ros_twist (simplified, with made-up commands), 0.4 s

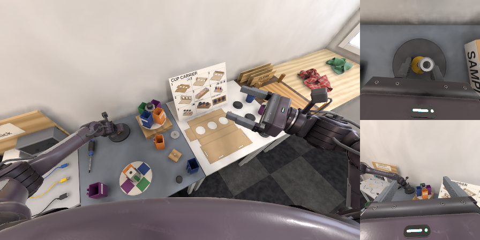R 402 -175 495, 55 83 -7, 83 -55 4, 110. L 589 400 34, 48 16 -86, 33 -95 0, 41. Base. Camera 128 -1 791, 58 -1 -81, -1 -100 0

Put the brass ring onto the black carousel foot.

right_twist: {linear: {x: -0.001, y: 0.000, z: 0.000}, angular: {x: 0.00, y: 0.00, z: 0.00}}
right_gripper: {position: 0.110}
left_twist: {linear: {x: 0.001, y: -0.001, z: -0.004}, angular: {x: 0.00, y: 0.00, z: 0.00}}
left_gripper: {position: 0.056}
cmd_vel: {linear: {x: 0.000, y: 0.000}, angular: {z: 0.000}}
